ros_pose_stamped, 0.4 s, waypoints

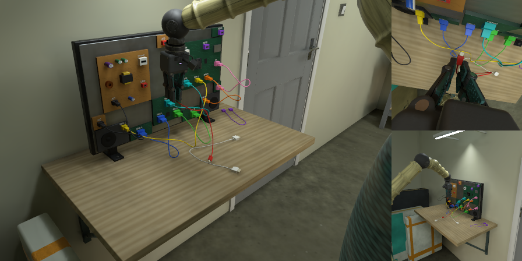R 835 53 237, 11 0 -99, 2 -100 0, 12. Camera 14 575 589, 71 -54 -45, -60 -80 1
pose: {position: {x: 0.8349, y: 0.0528, z: 0.2365}, orientation: {x: 0.999, y: 0.011, z: 0.053, w: 0.001}}
gripper: {position: 0.0117}

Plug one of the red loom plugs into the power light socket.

pose: {position: {x: 0.8755, y: 0.0913, z: 0.2490}, orientation: {x: 0.997, y: 0.055, z: 0.059, w: -0.002}}
gripper: {position: 0.0000}
